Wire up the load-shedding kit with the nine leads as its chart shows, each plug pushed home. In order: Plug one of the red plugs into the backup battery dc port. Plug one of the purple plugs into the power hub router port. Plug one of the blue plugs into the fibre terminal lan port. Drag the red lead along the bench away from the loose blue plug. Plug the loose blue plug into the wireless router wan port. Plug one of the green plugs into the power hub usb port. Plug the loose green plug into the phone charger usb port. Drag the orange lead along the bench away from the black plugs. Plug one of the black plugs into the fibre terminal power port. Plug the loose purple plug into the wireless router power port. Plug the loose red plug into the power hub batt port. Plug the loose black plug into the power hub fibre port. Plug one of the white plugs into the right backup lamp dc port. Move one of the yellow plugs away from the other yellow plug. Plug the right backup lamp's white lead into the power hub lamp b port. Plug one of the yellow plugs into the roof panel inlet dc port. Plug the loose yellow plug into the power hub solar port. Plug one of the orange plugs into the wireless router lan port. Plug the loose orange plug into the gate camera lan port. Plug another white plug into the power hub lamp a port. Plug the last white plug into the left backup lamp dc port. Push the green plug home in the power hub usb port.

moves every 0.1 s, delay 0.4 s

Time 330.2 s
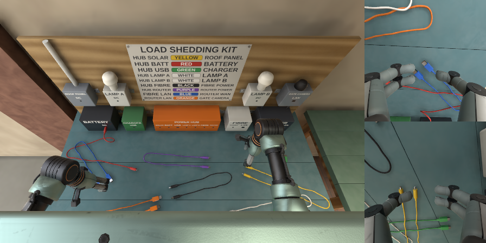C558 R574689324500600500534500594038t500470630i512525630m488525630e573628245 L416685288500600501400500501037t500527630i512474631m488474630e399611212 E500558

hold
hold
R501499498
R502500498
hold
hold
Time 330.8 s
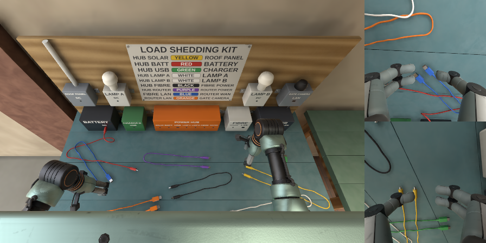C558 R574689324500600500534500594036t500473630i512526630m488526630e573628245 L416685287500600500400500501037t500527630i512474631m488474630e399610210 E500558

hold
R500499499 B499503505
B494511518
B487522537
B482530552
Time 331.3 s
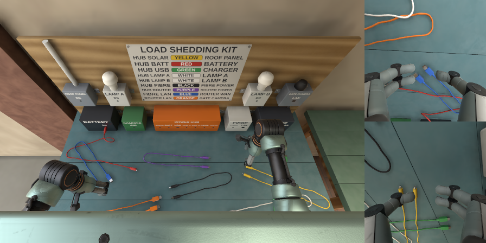C558 R574689324500600500534500594036t500473630i512526630m488526630e573628245 L416685287500600500400500501037t500527630i512474631m488474630e399610211 E500558

B479535560
B479535560
B482530551
B488520535
B495509517
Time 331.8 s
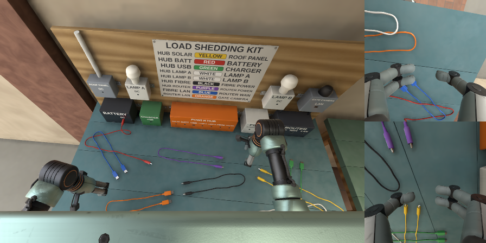C558 R573689323500600500534500594036t500473630i512526630m488526630e573628243 L416685286500600500400500501037t500527630i512474631m488474630e398610210 E500558

hold
hold
hold
hold
hold
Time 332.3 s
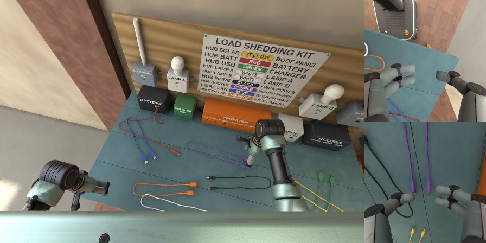C558 R575689324500600500534500594036t500473630i512526630m488526630e575628246 L418685287501600501400501501037t500527630i512474631m488474630e400611211 E500558

hold
hold
hold
hold
hold
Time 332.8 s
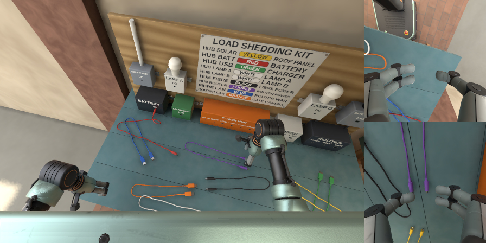C558 R574689324500600500534500594036t500473630i512526630m488526630e574628245 L417685287500600500400500501037t500527630i512474631m488474630e399610211 E500558

R500507500t500505500i500495500m500495500
R500515502
R500520503500499500500i500495500m500495500
R500520503t500503500i500496500m500497500
R501519502
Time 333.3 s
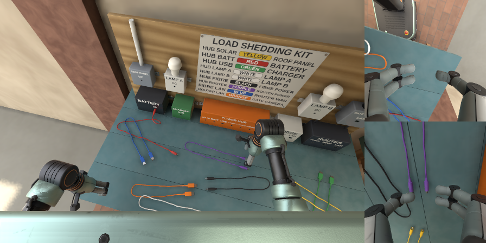C558 R574690324500600500534500594034t500474630i512525630m488525630e573628245 L416685287500600500400500501037t500527630i512474631m488474630e399610210 E500558

R501516501501499500500t500499499i500499500
R501511503501498500500t500505497i500495498m500494498
R502507505501498500500t500501500i500499500m500499500
R503503507500497500500t500505498i500495498m500496498
R503502507500497500500t500499501i500502501m500502501
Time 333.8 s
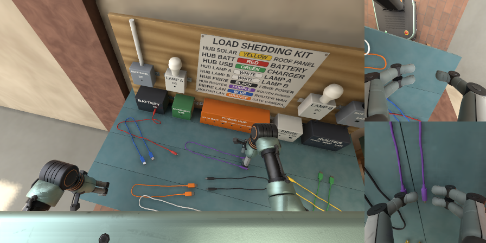C558 R574701326500600500532500595024t500479629i512519630m488520630e571628247 L416685287500600500400500501037t500527630i512474631m488474630e399610210 E500558

R502503504
R500506499500501500500
R500504496t500499501
R500502497500501500500m500501501
R500502497i500501501m500501501
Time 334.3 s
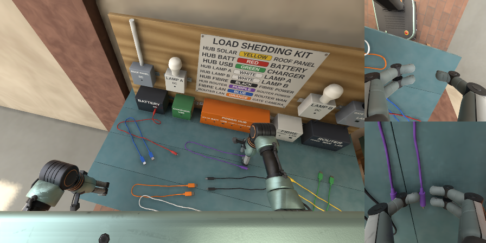C558 R575704329500600500528500596020t500481629i512517630m488518630e572628251 L416685287500600500400500501037t500527630i512474631m488474630e399610210 E500558

hold
Rt500499501i500501501
Rm500501501
R500500498
R500499498
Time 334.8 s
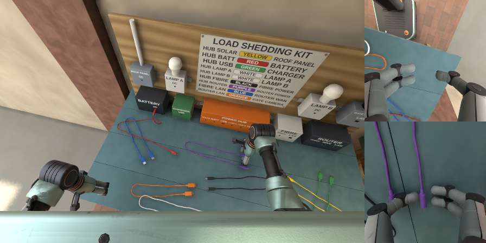C558 R575704329500600500530500595021t500481629i512518630m488518630e572628252 L416685287500600500400500501037t500527630i512474631m488474630e399610211 E500558

R499499498500499500500t500499501i500501501m500501501
R498499498500498500500t500499501i500501501m500501501
R498501498
R499502499
R500503499
hold
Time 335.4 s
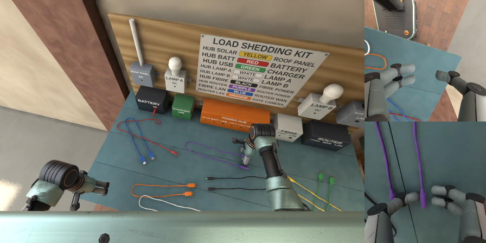C558 R575704329500600500529500596022t500480630i512519631m488519631e571628251 L416685287500600500400500501037t500527630i512474631m488474630e399610210 E500558

hold
Rt500505500i500495500m500495500
hold
Ri500495500m500495500
Rt500503500i500495500m500495500
R500502498i500495500m500495500
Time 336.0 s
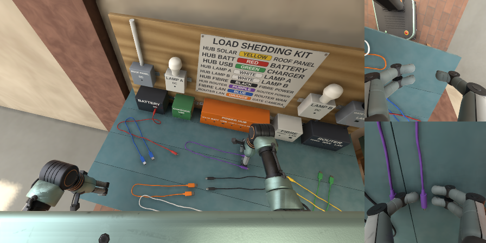C558 R575704329500600500528500596022t500480630i512519631m488519631e571628252 L416685287500600500400500501037t500527630i512474631m488474630e399610211 E500558

Rt500503500i500495500m500495500
R500502498t500500501i500496500m500498500
Rt500498500i500496500m500501500
Rt500502499i500498499m500498499
Rt500510495i500493496m500492496
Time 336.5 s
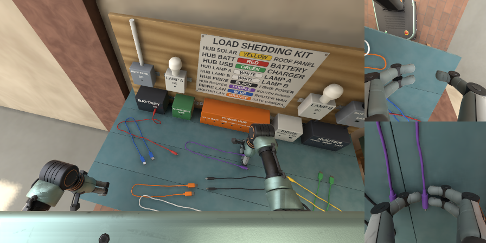C558 R574704329500600500528500596009t500485629i512511630m488512630e571628251 L417685287500600500400500501037t500527630i512474631m488474630e399610211 E500558

Rt500517489i500488492m500486492
Rt500519487i500486491m500484491
R500497498t500518488i500486491
R500490498t500517489
R502481500500498500500i500485492m500484491
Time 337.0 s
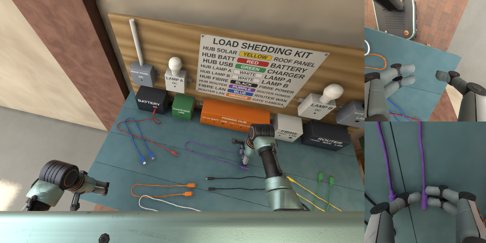C558 R574704329500600500528500596005t500487628i512508629m488510629e571628251 L416685287500600500400500501037t500527630i512474631m488474630e399610211 E500558

R506475500500495501500t500517488
R511473500500489501500
R519473501500478501500
R521479502500470501500t500518488i500484490m500483490
R518487502500465501500
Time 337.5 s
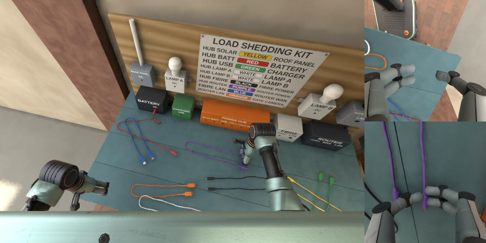C558 R575699328500600500526500597003t500489628i512508630m488510630e572628250 L416685287500600500400500501037t500527630i512474631m488474630e399610210 E500558

R512494501500464500500
R509498500500464500500
R507500500500463500500
R507500501500463500500
R508501502500463500500
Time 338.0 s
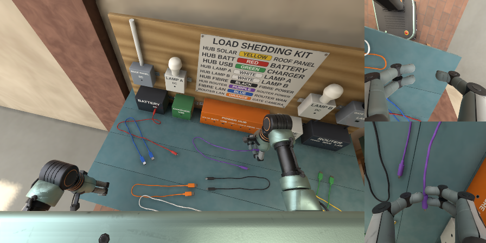C558 R583689329499600500480500598003t500489628i512507630m488509630e581626250 L416685287500600500400500501037t500527630i512474631m488474630e398610211 E500558

R509503504500463501500
R510505509500464501500
R511508517500466500500
R511510523500475499500
R508511525500486500500
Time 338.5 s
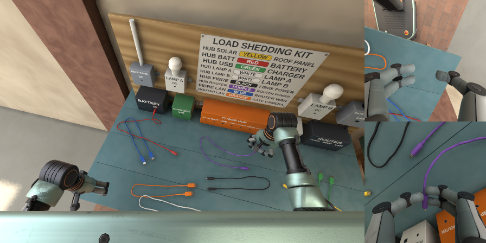C558 R587690330499600499424500564003t500489628i512507630m488509630e584625253 L416685287500600500400500501037t500527630i512474631m488474630e399610211 E500558

R505508519500495500500
R502503509
hold
hold
hold
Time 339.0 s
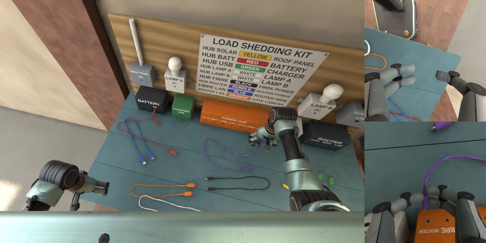C558 R592695341499600497403500526003t500489628i512507630m488509630e583622265 L416685286500600500400500501037t500527630i512474631m488474630e399610210 E500558

hold
hold
hold
hold
R500500499
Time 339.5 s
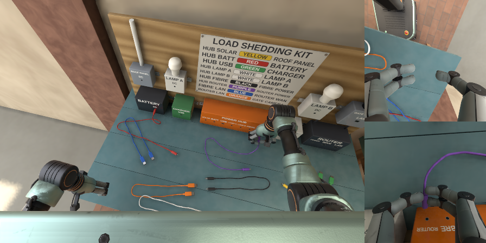C558 R592695342500600498403500525003t500489628i512507630m488509630e582622266 L416685286500600500400500501037t500527630i512474631m488474630e398610211 E500558

hold
R500499500
hold
hold
R502497507501498500500
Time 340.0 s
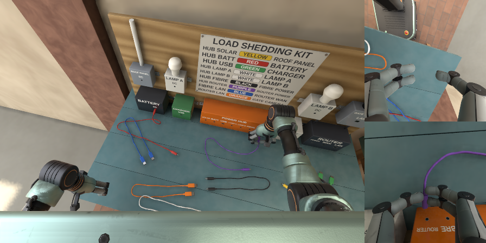C558 R592696342500600498403500526003t500489628i512507630m488509630e582622266 L416685286500600500400500501037t500527630i512474631m488474630e398610210 E500558

R503495513501496500500
R503496513
R501499506
R501501502500499500500
R501501502
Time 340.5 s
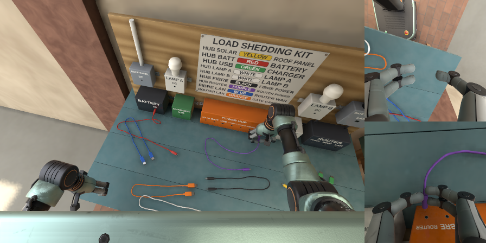C558 R593695345500600499403500523003t500489628i512507630m488509630e582620269 L416685287500600500400500501037t500527630i512474631m488474630e398610210 E500558

R501499503
R501498504
R502497507
R503497510
R504496514
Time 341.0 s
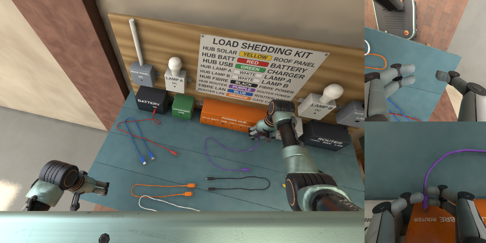C558 R593695348500600498402500521003t500489628i512507630m488510631e582619272 L416685286500600500400500501037t500527630i512474631m488474630e398610210 E500558

R504496516
R504496515
hold
hold
R502497505
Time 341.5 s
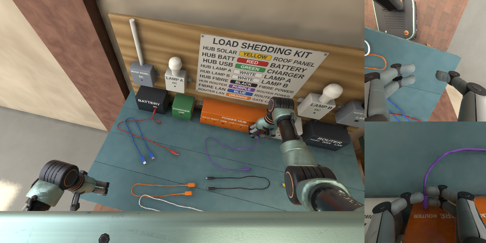C558 R595695352499600497402500521003t500489629i512507630m488510631e582617278 L417685287500600500400500501037t500527630i512474631m488474630e399610212 E500558

R501498500502501500500
R500497500t500519486m500482489
hold
hold
hold
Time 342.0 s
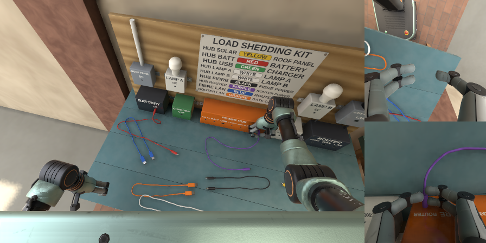C558 R594695351500600498402500522003t500489629i512507630m488510631e582618276 L416685287500600500400500501037t500527630i512474631m488474630e399610211 E500558

R502496505
R503496508
R503496512
R504495515
R504495515
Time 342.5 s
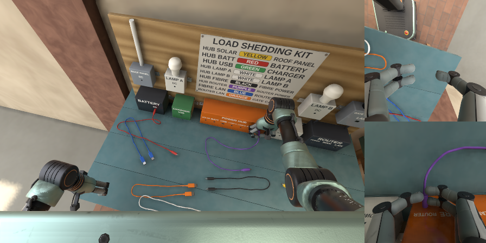C558 R594695350499600498403500522003t500489629i512507630m488510631e582618275 L416685287500600500400500501037t500527630i512474631m488474630e399610211 E500558

hold
hold
R503496509
R502497504
R501498500
